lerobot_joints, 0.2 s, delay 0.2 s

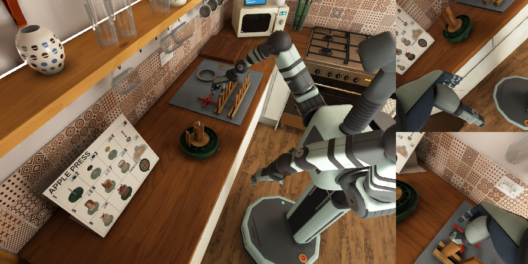R joints 148 22 -61 108 -51 -1 -6, 430 -501 159, 19 28 -94, 89 -46 4, 16, tips 13 19 105, 12 59 106, 6 37 63, -8 34 56. L joints 168 4 29 139 1 -17 0, 303 54 161, -40 5 -92, -80 47 37, 81, tips 13 10 103, 18 -89 104, 3 -89 105, -11 -90 102. Torso joints 783. Base. Camera 609 457 941, -5 -66 -75, -100 9 -1
{"right_j1.pos": 147.7, "right_j2.pos": 22.4, "right_j3.pos": -61.2, "right_j4.pos": 107.9, "right_j5.pos": -51.3, "right_j6.pos": -1.0, "right_j7.pos": -5.6, "right_grip.pos": 20, "right_thumb_x.pos": 12.8, "right_thumb_y.pos": 19.2, "right_thumb_z.pos": 104.8, "right_index_x.pos": 12.2, "right_index_y.pos": 59.4, "right_index_z.pos": 105.9, "right_middle_x.pos": 5.6, "right_middle_y.pos": 36.6, "right_middle_z.pos": 62.6, "right_ring_x.pos": -8.2, "right_ring_y.pos": 33.8, "right_ring_z.pos": 55.5, "left_j1.pos": 168.0, "left_j2.pos": 3.6, "left_j3.pos": 28.8, "left_j4.pos": 139.3, "left_j5.pos": 0.8, "left_j6.pos": -16.7, "left_j7.pos": 0.3, "left_grip.pos": 100, "left_thumb_x.pos": 12.6, "left_thumb_y.pos": 10.3, "left_thumb_z.pos": 103.3, "left_index_x.pos": 17.7, "left_index_y.pos": -89.0, "left_index_z.pos": 104.3, "left_middle_x.pos": 3.4, "left_middle_y.pos": -89.5, "left_middle_z.pos": 105.3, "left_ring_x.pos": -10.6, "left_ring_y.pos": -90.1, "left_ring_z.pos": 102.1, "t1.pos": 783.2, "forward.pos": 0.0, "left.pos": 0.0, "turn_left.pos": 0.0}

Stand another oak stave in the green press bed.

{"right_j1.pos": 147.2, "right_j2.pos": 24.6, "right_j3.pos": -62.7, "right_j4.pos": 109.5, "right_j5.pos": -50.8, "right_j6.pos": 1.1, "right_j7.pos": -7.2, "right_grip.pos": 20, "right_thumb_x.pos": 12.9, "right_thumb_y.pos": 19.5, "right_thumb_z.pos": 104.8, "right_index_x.pos": 12.1, "right_index_y.pos": 59.1, "right_index_z.pos": 105.9, "right_middle_x.pos": 5.6, "right_middle_y.pos": 36.7, "right_middle_z.pos": 62.8, "right_ring_x.pos": -8.2, "right_ring_y.pos": 33.6, "right_ring_z.pos": 55.6, "left_j1.pos": 168.0, "left_j2.pos": 3.6, "left_j3.pos": 28.7, "left_j4.pos": 139.3, "left_j5.pos": 0.8, "left_j6.pos": -16.6, "left_j7.pos": 0.2, "left_grip.pos": 100, "left_thumb_x.pos": 12.6, "left_thumb_y.pos": 10.3, "left_thumb_z.pos": 103.3, "left_index_x.pos": 17.8, "left_index_y.pos": -89.0, "left_index_z.pos": 104.3, "left_middle_x.pos": 3.4, "left_middle_y.pos": -89.5, "left_middle_z.pos": 105.3, "left_ring_x.pos": -10.6, "left_ring_y.pos": -90.1, "left_ring_z.pos": 102.1, "t1.pos": 783.2, "forward.pos": -0.1, "left.pos": -0.1, "turn_left.pos": 0.0}
